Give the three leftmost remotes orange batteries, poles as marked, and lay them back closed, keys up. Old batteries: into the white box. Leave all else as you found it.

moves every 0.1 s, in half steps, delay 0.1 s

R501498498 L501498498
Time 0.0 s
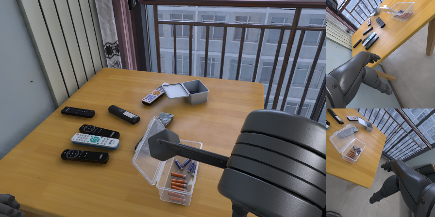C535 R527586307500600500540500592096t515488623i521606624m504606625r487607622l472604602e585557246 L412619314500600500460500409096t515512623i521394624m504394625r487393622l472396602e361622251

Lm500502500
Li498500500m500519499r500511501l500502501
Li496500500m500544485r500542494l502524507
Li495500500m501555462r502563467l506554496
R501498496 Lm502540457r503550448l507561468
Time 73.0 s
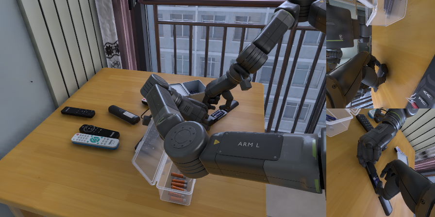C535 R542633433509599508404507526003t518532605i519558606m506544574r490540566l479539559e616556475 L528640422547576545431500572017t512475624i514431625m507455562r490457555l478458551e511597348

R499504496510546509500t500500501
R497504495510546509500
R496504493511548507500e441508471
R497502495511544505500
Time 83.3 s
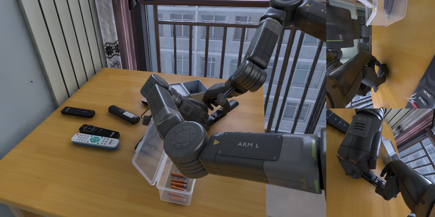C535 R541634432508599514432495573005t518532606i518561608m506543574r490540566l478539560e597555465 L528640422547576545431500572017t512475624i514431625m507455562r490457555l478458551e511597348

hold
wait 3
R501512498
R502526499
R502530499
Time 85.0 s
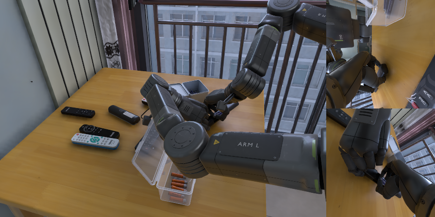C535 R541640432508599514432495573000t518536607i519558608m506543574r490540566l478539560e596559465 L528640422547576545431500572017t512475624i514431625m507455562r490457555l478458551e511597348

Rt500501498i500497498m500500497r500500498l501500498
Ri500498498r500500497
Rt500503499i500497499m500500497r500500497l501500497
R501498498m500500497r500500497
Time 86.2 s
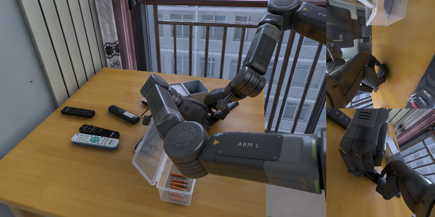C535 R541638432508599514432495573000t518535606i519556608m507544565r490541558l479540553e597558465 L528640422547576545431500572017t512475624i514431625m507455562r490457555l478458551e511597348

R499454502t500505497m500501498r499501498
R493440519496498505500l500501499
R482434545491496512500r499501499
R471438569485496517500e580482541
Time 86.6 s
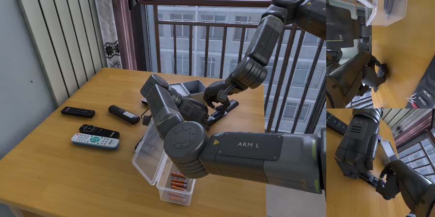C535 R540630433507599514431495573000t518535606i519556608m507545563r490542557l478541551e600553466 L528640422547576545431500572017t512475624i514431625m507455562r490457555l478458551e511597348

R465444582482496520500e586490540
R464458587482496522500e583506537
R461478591479496523500e574524533
R460502593479494523500t500507497i501494497r500501499e561536527
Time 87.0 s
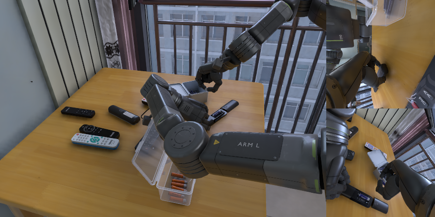C535 R533619449494600502430494571000t518535606i519556608m507545563r490542556l478542551e617551474 L528640422547576545431500572017t512475624i514431625m507455562r490457555l478458551e511597348

R459520597479494525500t501508496i502493496e548544521
R468524578484496520500t501509495i502492495
R483516541t501510495i502491494
Rt501511494i501490493
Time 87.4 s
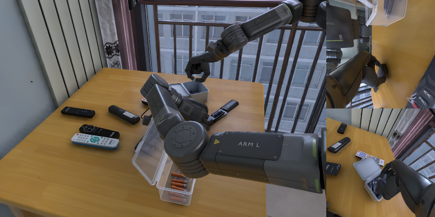C535 R525622467479597487428494570000t518536606i520556608m507545563r490543556l478542551e627559479 L528640422547576545431500572017t512475624i514431625m507455562r490457555l478458551e511597348

Rt501507497i500493496
Rt501505498i501495497
Ri501495497
hold
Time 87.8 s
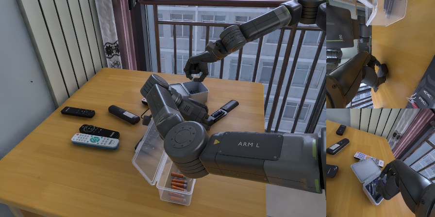C535 R524622468477596487428493569000t518535607i519556608m507545563r490543556l478542551e627559479 L528640422547576545431500572017t512475624i514431625m507455562r490457555l478458551e511597348

R499498496
R500500494
hold
hold
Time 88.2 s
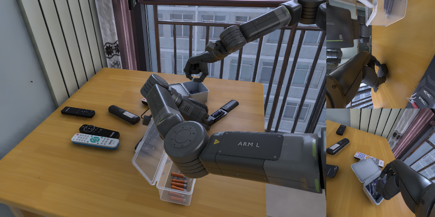C535 R524622468477596487428493570000t518535607i519556608m507545563r490543556l478542551e627559479 L528640422547576545431500572017t512475624i514431625m507455562r490457555l478458551e511597348

hold
R499516498
R499534498
R501544498
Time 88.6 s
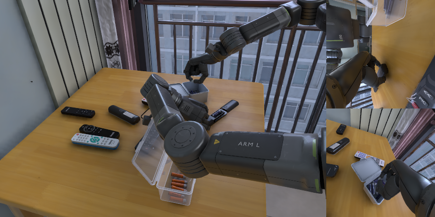C535 R524626468478596486428493569000t518535607i519556608m507545563r490543556l478542551e626562479 L528640422547576545431500572017t512475624i514431625m507455562r490457555l478458551e511597348

R501538498
R501522498
R501506498t500504498i501496498
Rt500501499i500499499
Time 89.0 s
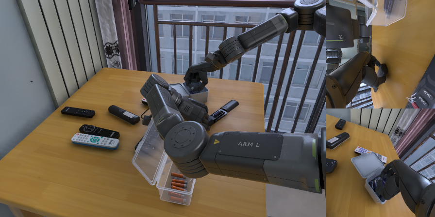C535 R524631468477596487428493570000t518535607i519556608m507545563r490543556l478542551e626565479 L528640422547576545431500572017t512475624i514431625m507455562r490457555l478458551e511597348

Rt500499500i500501500
Rt500498500
R499498498t500498500i500503500m500500501r500500501
Rt500493501i499508500m500499505r500499502l500500503
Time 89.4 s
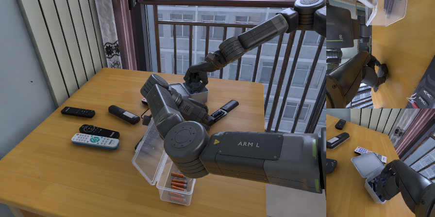C535 R524631468477596487428493570002t518534606i519557608m507545563r490543556l478542551e626565479 L528640422547576545431500572017t512475624i514431625m507455562r490457555l478458551e511597348

Rt500495501m500500506r500498506l501498505
Rt500497500i499505500m500500506r500499504l500499503
Rm500500505r500497504l501498504
Rm500499504r500498503l501499504
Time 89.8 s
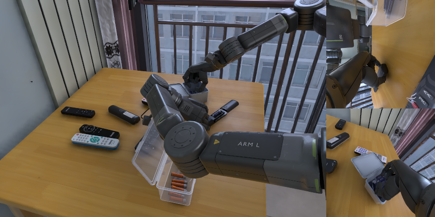C535 R524631468477596487428493570010t518529607i517565608m507545570r490541561l478540556e626565479 L528640422547576545431500572017t512475624i514431625m507455562r490457555l478458551e511597348

Rm500499504r500499503l501499503
Rm500500502l500500502
Rm500500501r500500502 Lt508460482i508540481
R501498498r500501502
hold
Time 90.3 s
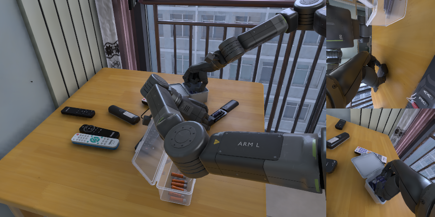C535 R524631468477596487428493570010t518529607i517565608m507544574r490539564l478539559e626565479 L528640422547576545431500572017t512475624i514431625m507455562r490457555l478458551e511597348

hold
hold
hold
R500496500
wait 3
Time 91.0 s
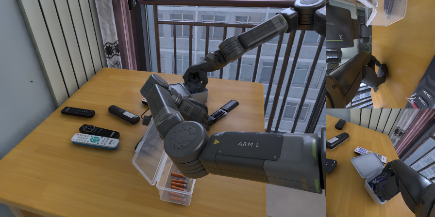C535 R524631468477596487428493570010t518529607i517565608m507544574r490540566l478539559e626565479 L528640422547576545431500572017t512475624i514431625m507455562r490457555l478458551e511597348

R501464488500494500500
R504434472501486498500t499497500i500503500e509462498
R508426440506468493500t499491501i499508500e505452495
R514442411509452490500e496452491
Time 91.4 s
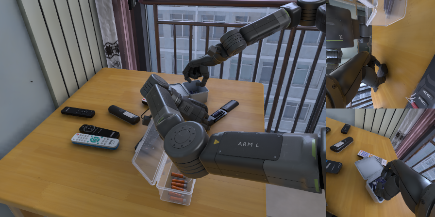C535 R524623464479597485424493565013t517528607i517567608m507544574r490540566l478539559e627561479 L528640422547576545431500572017t512475624i514431625m507455562r490457555l478458551e511597348

R515450394511444491500t499495500
R515452392511442491500
R516458390512442493500t500500499
R512462389513442497500
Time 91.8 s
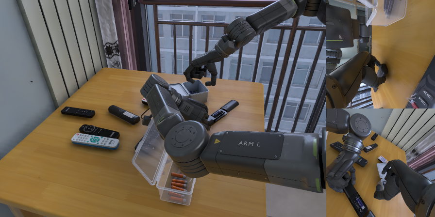C535 R528613444491599488405495530022t516521607i516573608m507544574r490540566l478539559e626552477 L528640422547576545431500572017t512475624i514431625m507455562r490457555l478458551e512597348

R510474389516442502500e465472482
R506484386519440505500
R502498387518440511500
R498506385516442517500
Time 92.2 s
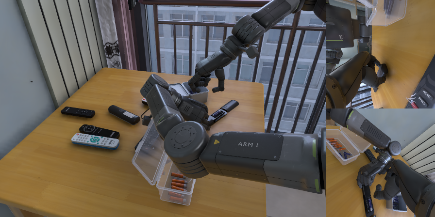C535 R530609421492600497401492488022t517521607i516573608m507544574r490540566l478539559e620546474 L528640422547576545431500572017t511475624i514431625m507455562r490457555l478458551e511597348

R499514384513442520500
R496516387513442522500e444514478
R490520392509442519500e439514473
R483522396506442514500e433504463
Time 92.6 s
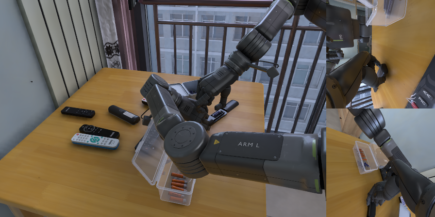C535 R529612398478598501417482448022t517521607i516573608m507544574r490540566l478539559e609548470 L528640422547576545431500572017t511475624i514431625m507455562r490457555l478458551e511597348

R471524409505448505500e429486449
R461522423504452499500e428470437
R457520436504460495500 Le499498502
R469512460503474497500
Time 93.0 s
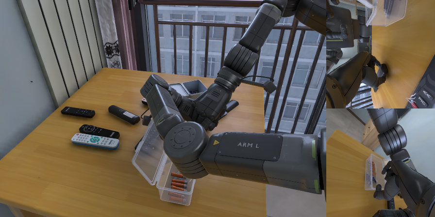C535 R522617380476597497441483421022t517521607i516573608m507544574r490540566l478539559e595546460 L528640422547576545431500572017t511475624i514431625m507455562r490457555l478458551e511597348

R490504485
R501500498500498500500
R502498501
hold
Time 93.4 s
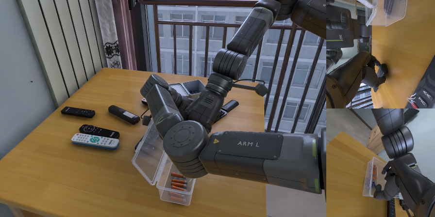C535 R520618377478597496448484416022t517521607i516573608m507544574r490540566l478539559e589547455 L528640422547576545431500572017t511475624i514431625m507455562r490457555l478458551e511596348

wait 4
R502500501
hold
hold
R502498499
hold
hold
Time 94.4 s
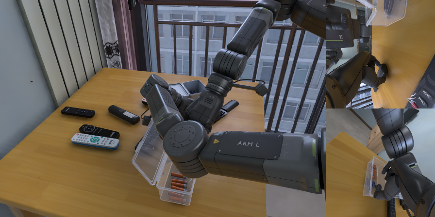C535 R520618377478597496447484416022t517521607i516573608m507544574r490540566l478539559e589547455 L528640422547576545431500572017t511475624i514431625m507455562r490457555l478458551e511596348

Le499494502
Lt510461483e493478502
Le491468504
Le491466504
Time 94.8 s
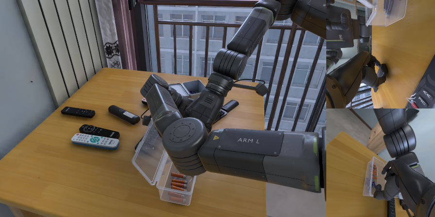C535 R520618377478597496447484416022t517521607i516573608m507544574r490540566l478539559e589547455 L528640422547576545431500572017t512475624i514431625m507455562r490457555l478458551e510592348

Le492466506
Le494466507
Le495464509
Le499466510
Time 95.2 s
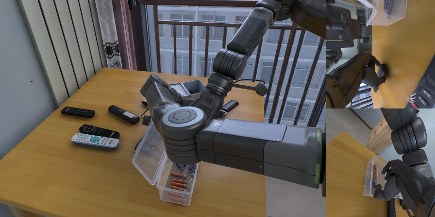C535 R520618377478597496447484416022t517521607i516573608m507544574r490540566l478539559e589547455 L528640422547576545431500572017t512475624i514431625m507455562r490457555l478458551e509587349

Le501472511
hold
hold
hold
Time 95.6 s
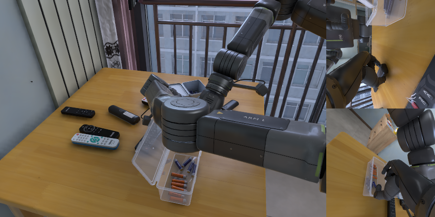C535 R520618377478597496447484416022t517521607i516573608m507544574r490540566l478539559e589547455 L528640422547576545431500572017t512475624i514431625m507455562r490457555l478458551e508580350

hold
R505498495 L502508492 B502501498
R509498488500498500500 L506508487498498501500 B505501496
R513498483500496500500e498488493 L507508481 B508502494
R516500480500496500500 L510510478500496500500 B510503492
R519500476500496500500 L512508472500494500500e481494464 B511504490
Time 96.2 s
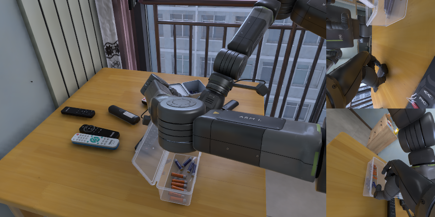C535 R520618377478597495448484416022t517521607i516573608m507544574r490540566l478539559e588546455 L528640422547576544431500573017t512475624i514431625m507455562r490457555l478458551e505580350

R521498470500496500500 L513508468499494502500 B513504489
R525498470500494500500 L515508469498496501500 B514504488
R527498470500494500500 L515508467498496501500 B515504487
R524500471500494500500 L515508467498494499500 B515504487
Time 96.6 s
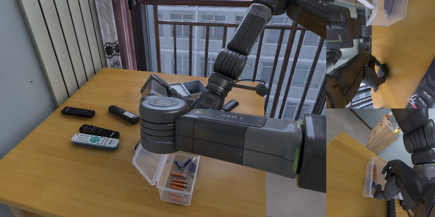C535 R520618377478597495448484416022t517521607i516573608m507544574r490540566l478539559e585542456 L528640422547576545431500573017t512475624i514431625m507455562r490457555l478458551e494578349

R524498471500496500500 L515508467499494502500 B514504488
R522498473500496500500 L512508470499494502500e488496470 B513504490
R519498476500496500500 L511508474e490496476 B511503491
R516500480500496500500 L508508477e493498481 B509502492
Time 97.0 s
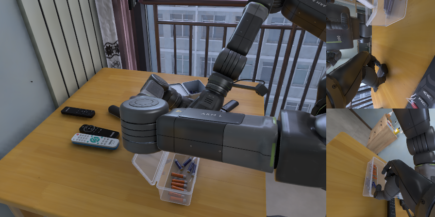C535 R520618377478597496448484416022t517521607i516573608m507544574r490540566l478539559e582542458 L528640422546576545431500572017t512475624i514431625m507455562r490457555l478458551e486577348

R512500487 L505508483498498499500e495502486 B506502494
R508498492 L503508488 B504501497
R505498495
L499508496499500502500
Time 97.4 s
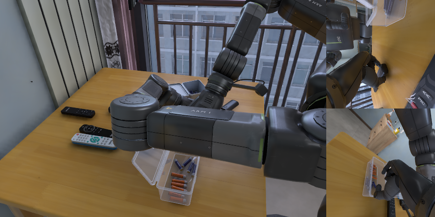C535 R519618377478597496447484416022t517521607i516573608m507544574r490540566l478539559e581542459 L528640422547576545431500572017t512475624i514431625m507455562r490457555l478458551e484577349

hold
hold
hold
R483508485504490495500e479512486 L500498500500500500500
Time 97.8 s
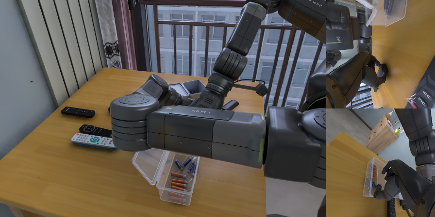C535 R520618377478597496447484416022t517521607i516573608m507544574r490540566l478539559e581542459 L528640422547576545431500572017t512475624i514431625m507455562r490457555l478458551e484577349

R467516470507478491500e458544478
R459520460508472488500e448580477
R454524456510466486500e441604467 L501502498
R442528447515458483500e427622434
